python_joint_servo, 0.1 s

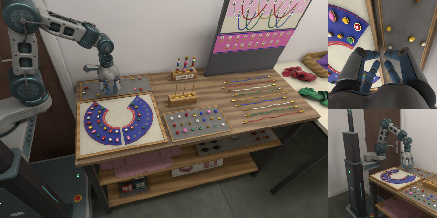R joints 73 2 10 120 0 49 -23, 188 -472 62, 0 0 -100, 61 -79 0, 23, tips 0 -21 157, 21 0 157, 0 21 158, -21 0 158. Torso joints 541. Base. Camera -612 -480 787, 63 -23 -74, -26 -96 7
arm.servo_j([1.280, 0.034, 0.181, 2.102, 0.005, 0.856, -0.406])
arm.gripper.move(0.023)
arm.move_thumb(0.000, -0.021, 0.157)
arm.move_index(0.021, 0.000, 0.157)
arm.move_middle(0.000, 0.021, 0.158)
arm.move_ring(-0.021, 0.000, 0.158)
torso.move(0.541)
base.move(0.000, 0.000, 0.000)

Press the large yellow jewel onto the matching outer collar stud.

arm.servo_j([1.187, 0.020, 0.170, 2.130, 0.000, 0.839, -0.297])
arm.move_index(0.020, 0.000, 0.157)
arm.move_middle(0.000, 0.021, 0.157)
